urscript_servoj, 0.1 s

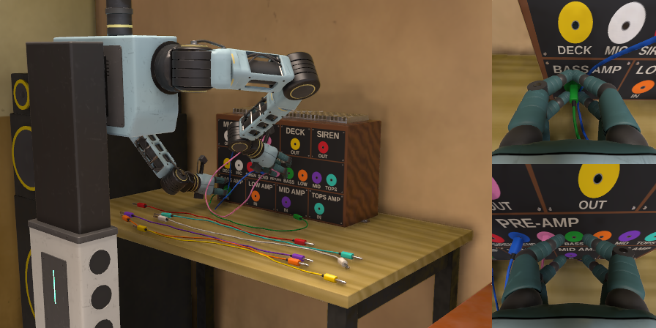R joints 89 25 -125 105 13 -68 -152, 568 -86 155, 85 0 -53, 0 -100 0, 24, tips 18 -20 131, 19 20 131, -19 20 132, -19 -20 131. L joints 66 29 -128 82 -29 -68 -131, 587 176 61, 97 0 -23, 0 -100 0, 0, tips 19 2 131, 19 -6 132, -19 -11 130, -19 11 130. Torso joints 782. Base. Camera -915 -1268 511, 73 66 -18, 67 -75 0
servoj([1.5461, 0.4334, -2.1886, 1.8271, 0.2220, -1.1884, -2.6556]) # right
rq_move(201) # right
set_thumb([0.018, -0.020, 0.131]) # right
set_index([0.019, 0.020, 0.131]) # right
set_middle([-0.019, 0.020, 0.132]) # right
set_ring([-0.019, -0.020, 0.131]) # right
servoj([1.1433, 0.4999, -2.2370, 1.4318, -0.5000, -1.1950, -2.2950]) # left
rq_move(255) # left
set_thumb([0.019, 0.002, 0.131]) # left
set_index([0.019, -0.006, 0.132]) # left
set_middle([-0.019, -0.011, 0.130]) # left
set_ring([-0.019, 0.011, 0.130]) # left
set_torso([0.782])
set_base([0.000, 0.000, 0.0000])

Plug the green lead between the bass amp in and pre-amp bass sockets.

servoj([1.5626, 0.4354, -2.1803, 1.8766, 0.2329, -1.2318, -2.6568]) # right
rq_move(199) # right
set_middle([-0.019, 0.021, 0.131]) # right
set_ring([-0.019, -0.021, 0.131]) # right
servoj([1.1481, 0.4829, -2.2535, 1.4086, -0.4992, -1.2036, -2.2735]) # left
set_thumb([0.019, 0.010, 0.129]) # left
set_index([0.019, -0.007, 0.127]) # left
set_middle([-0.019, -0.009, 0.128]) # left
set_ring([-0.019, 0.010, 0.128]) # left
